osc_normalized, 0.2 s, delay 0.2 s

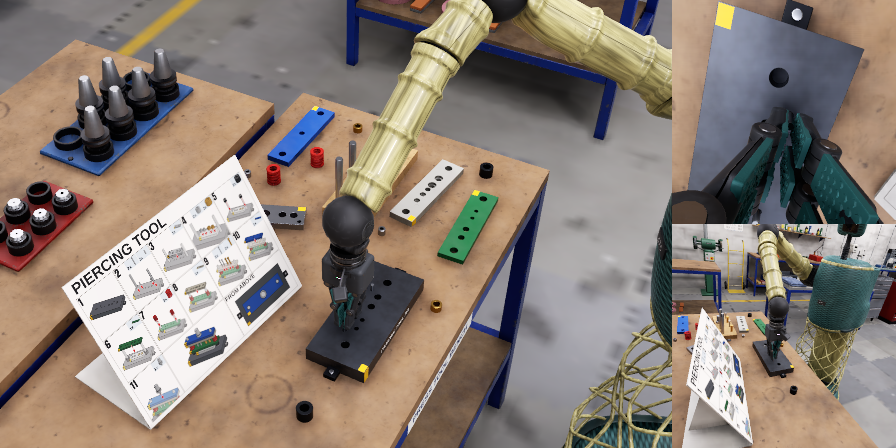R 753 108 63, -1 0 -100, 93 -38 -1, 7. Base. Camera 651 1275 1387, 8 -73 -68, -99 -10 0

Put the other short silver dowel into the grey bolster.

[0.001, -0.001, -0.030, 0.000, 0.000, 0.000, 1.00, 0.000, 0.000, 0.000]
